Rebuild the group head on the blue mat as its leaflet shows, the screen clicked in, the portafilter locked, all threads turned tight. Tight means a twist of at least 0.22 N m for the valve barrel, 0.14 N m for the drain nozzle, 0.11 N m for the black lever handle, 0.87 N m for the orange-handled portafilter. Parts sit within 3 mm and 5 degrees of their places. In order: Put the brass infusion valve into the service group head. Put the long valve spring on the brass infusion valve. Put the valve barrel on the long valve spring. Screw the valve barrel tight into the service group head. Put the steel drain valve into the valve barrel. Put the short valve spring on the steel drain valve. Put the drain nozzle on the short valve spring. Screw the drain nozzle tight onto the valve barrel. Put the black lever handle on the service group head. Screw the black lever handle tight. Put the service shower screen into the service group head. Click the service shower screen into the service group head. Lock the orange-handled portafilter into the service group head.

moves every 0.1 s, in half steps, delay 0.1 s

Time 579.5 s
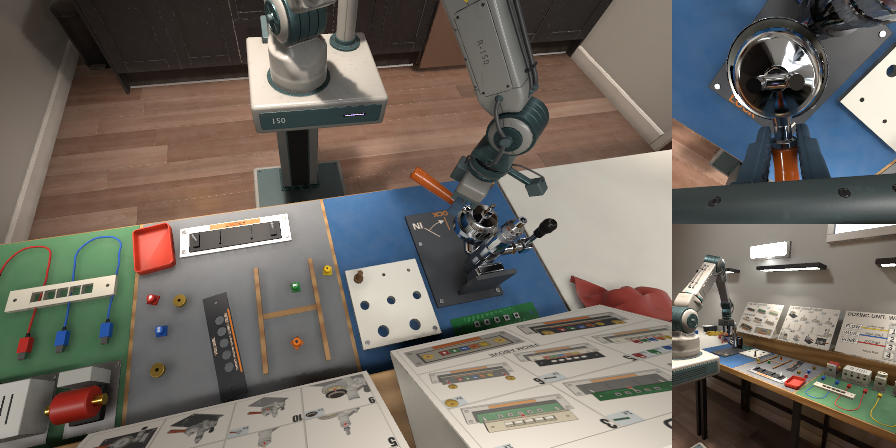C560 R571646347498600501445499416023e520531390

hold
hold
hold
R500502500500500497500
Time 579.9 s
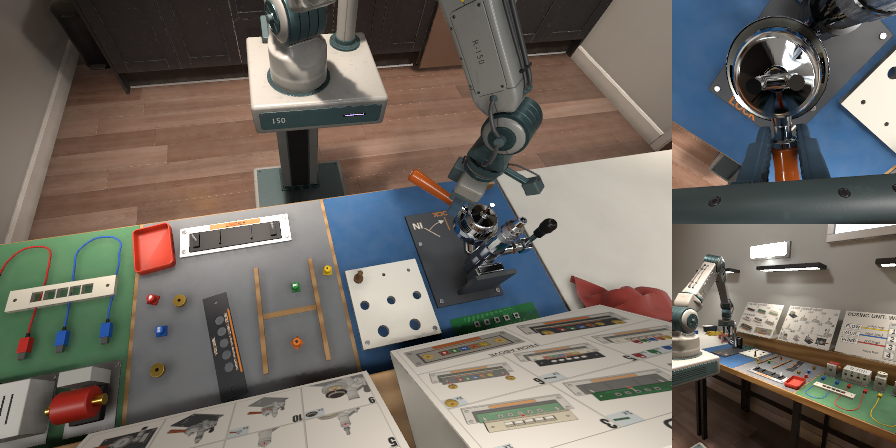C560 R571646347500600499445499416023e520530390

R500506500499502494500
R503504505498514496500
R508500509498528499500
R511500512500534500500
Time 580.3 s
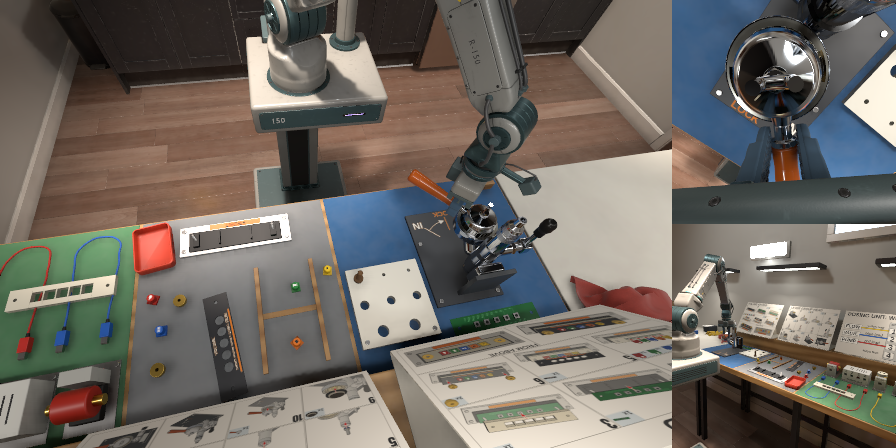C560 R572647347502600498440500420023e519530390

R511500512500532500500
R512500510500532500500
R514500511500532500500
R515500510500532500500
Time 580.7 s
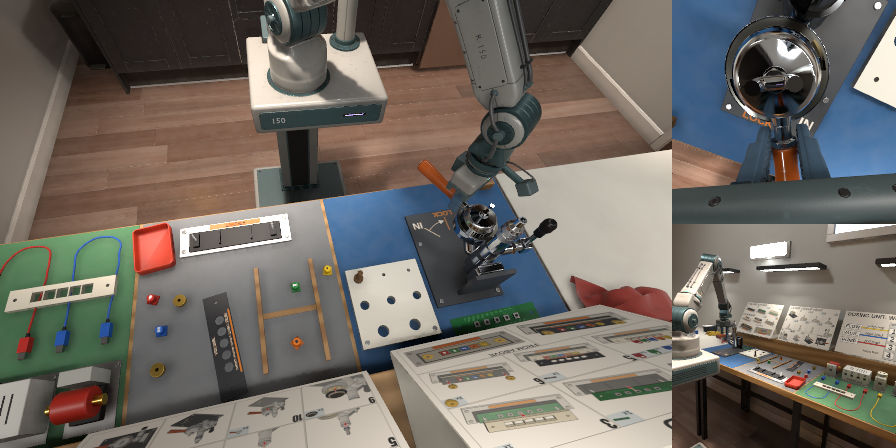C560 R574647350502600498422500437023e523529393

R515500510500532500500
R516500508500534500500
R516500508500534500500
R518500507500534500500
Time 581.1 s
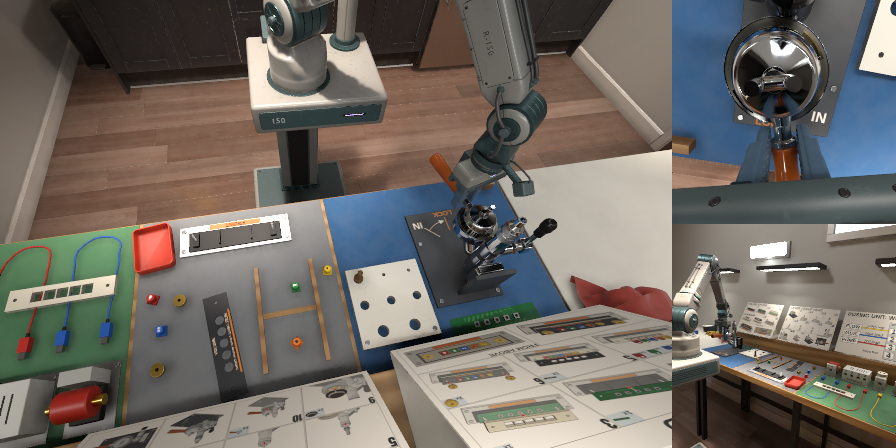C560 R577647352501600498409500458023e526530396

R518500507500534500500
R517500504500530500500
R517500504500524500500
R516498503500520500500
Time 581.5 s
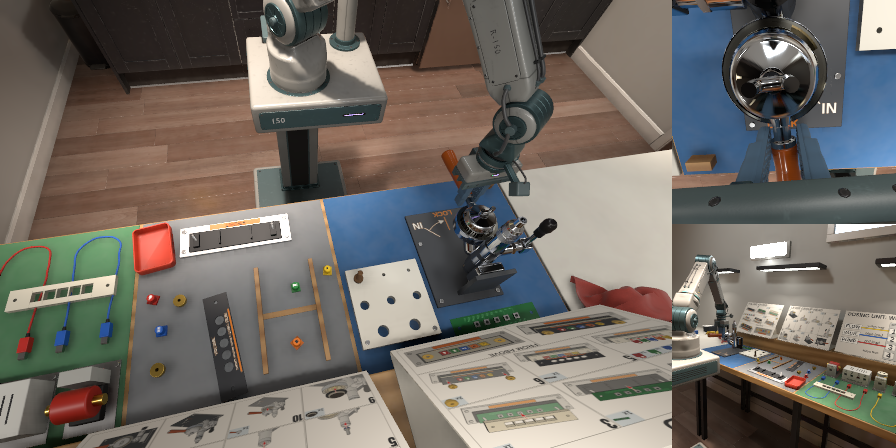C560 R579648353501600498402500478023e530530398

R514498501500518500500
R512498502500514500500
R513498503501510498500
hold
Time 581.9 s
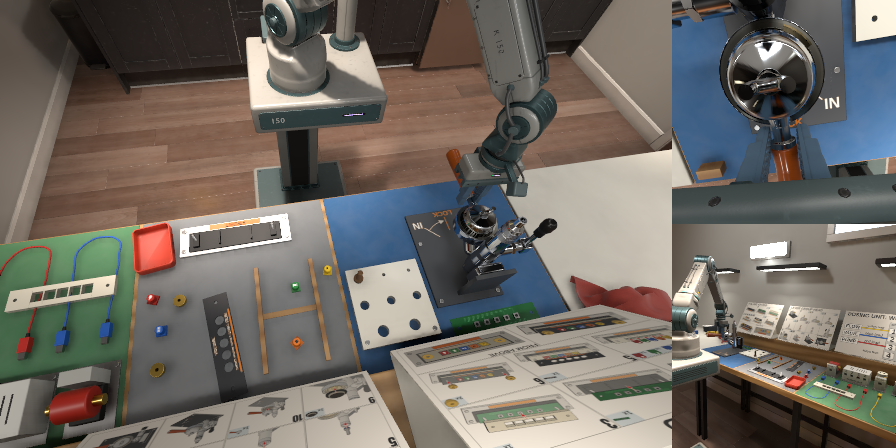C560 R580648353500600498401499488023e531531399

hold
hold
R515498504
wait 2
R510498503498494499500
R506502502498488499524
R506502502500488497500
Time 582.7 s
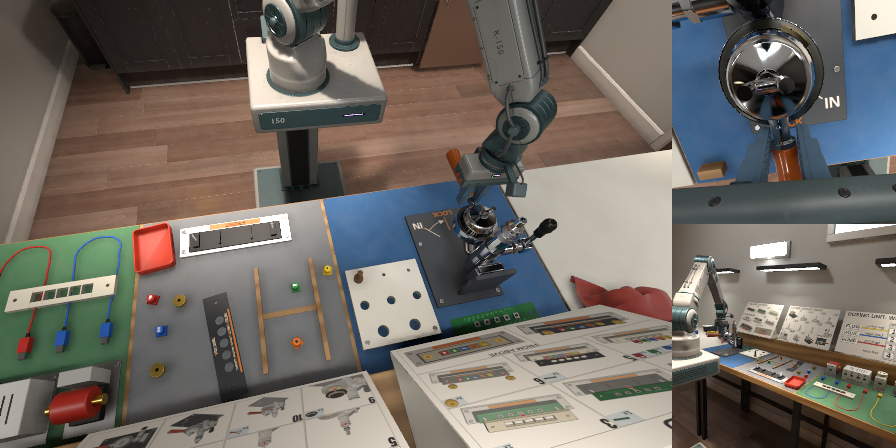C560 R580648353500600498401500487023e531531399

R502502501
R497500500
R496496499
R498478499
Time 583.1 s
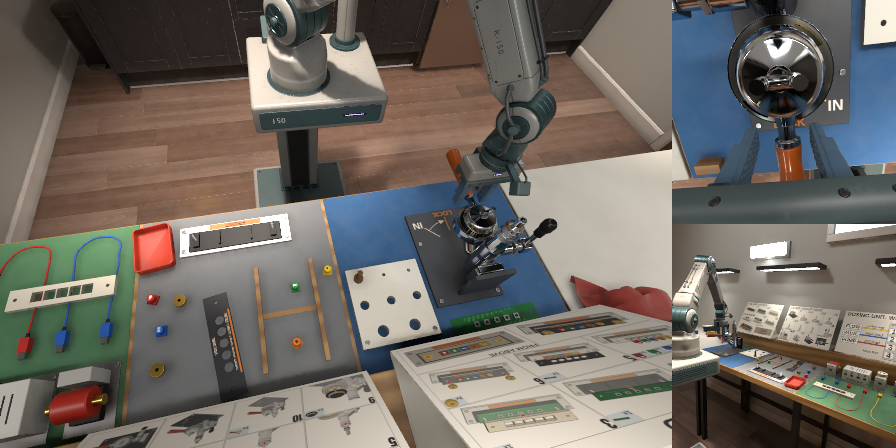C560 R581648353501600497402501481047e531531399

R498458499
R499440502500502500500
R496434507
R496430517494498501500
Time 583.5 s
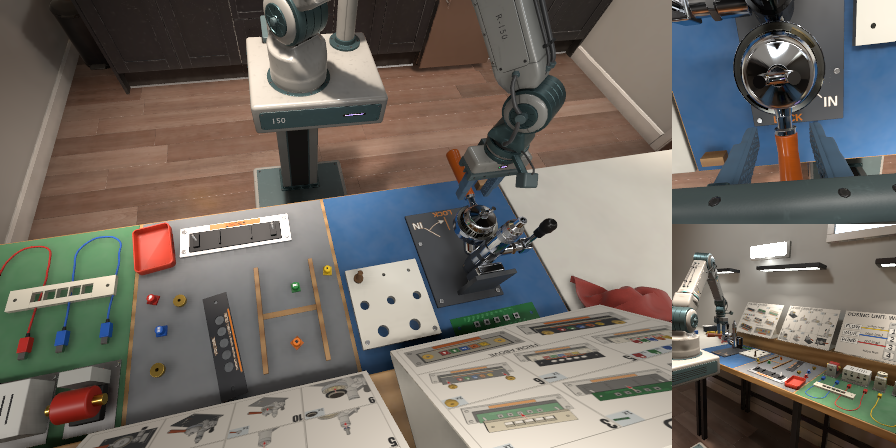C560 R580640353501600498402501482047e528527401

R493428531488498498500
R490426544484498497500
R486430548484498497500
R489444542488498498500
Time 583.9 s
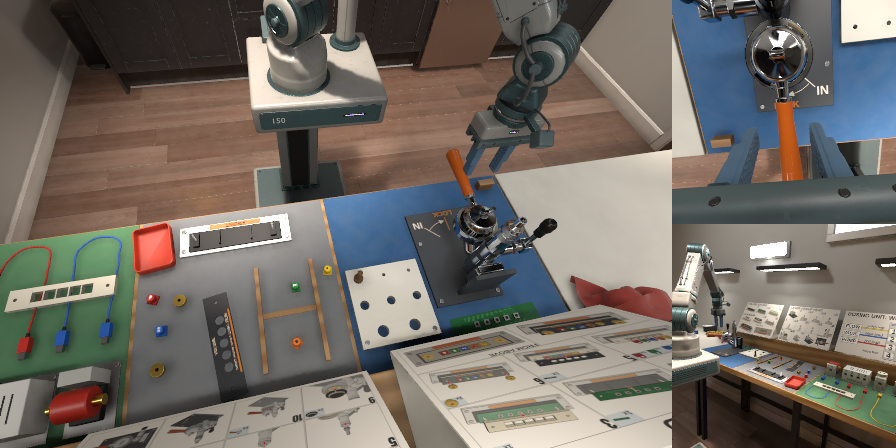C560 R579625359503600490402501481047e521518412

R493462531490498500500
R497480513
R499494504
hold
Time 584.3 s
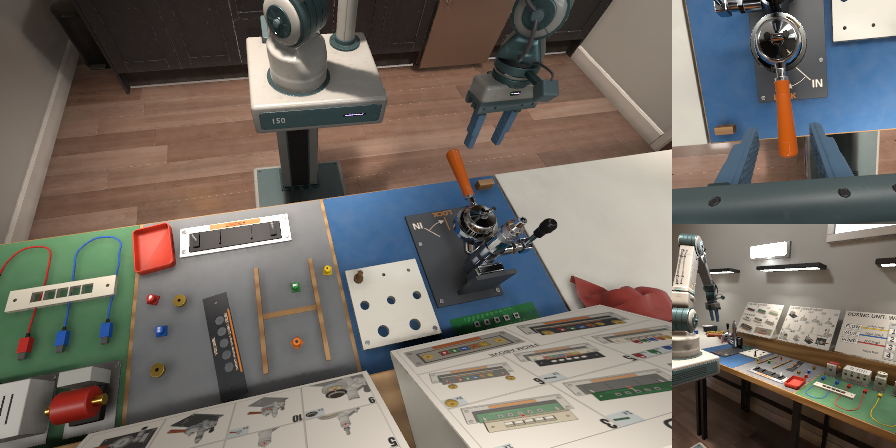C560 R577616365504598483402500480047e514513421

hold
hold
hold
hold
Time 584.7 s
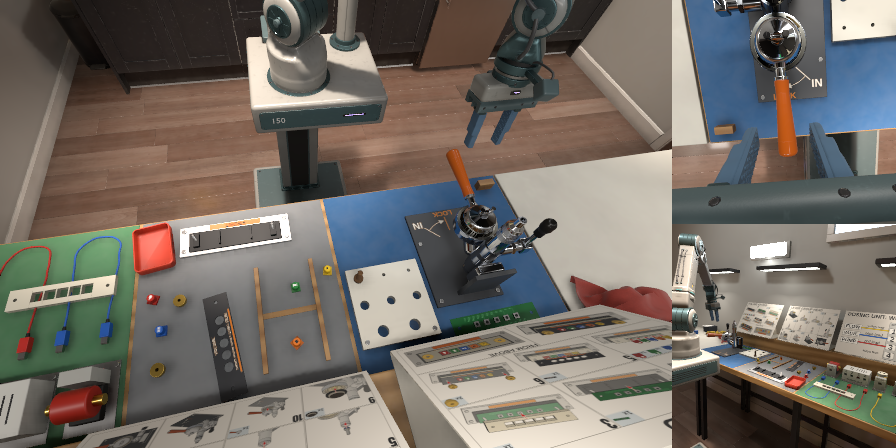C560 R577616365503598483402500480047e515513421

hold
hold
hold
hold
